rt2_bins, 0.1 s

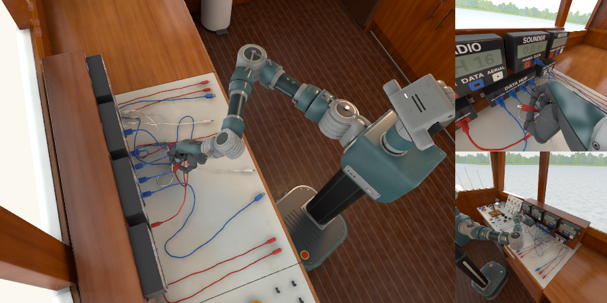R 516 -405 988, 50 3 -87, 15 -99 5, 2, tips 17 34 106, 21 57 108, 6 45 63, -10 42 56, -22 41 51. Base. Camera 745 -10 1985, -35 -30 -89, -76 64 8

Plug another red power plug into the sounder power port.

0 131 109 130 132 127 106 255 128 128 128 128 128 128 128 128 128 128 128 128 128 128 128 128 128 128
